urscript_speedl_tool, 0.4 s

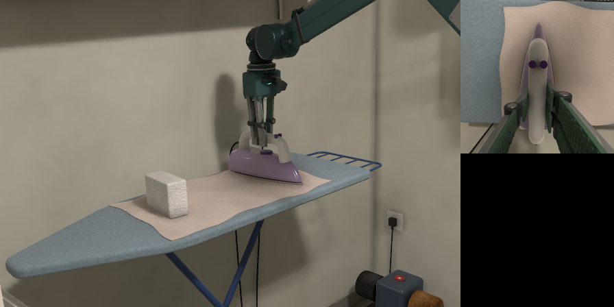R 86 408 1717, 0 100 0, -76 0 -65, 28. Camera 1417, -1 26 97, 100 5 0

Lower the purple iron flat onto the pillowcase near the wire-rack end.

speedl(in_tool([-0.002, 0.001, 0.006, 0.00, 0.00, 0.00]), a=5)
rq_move(255)
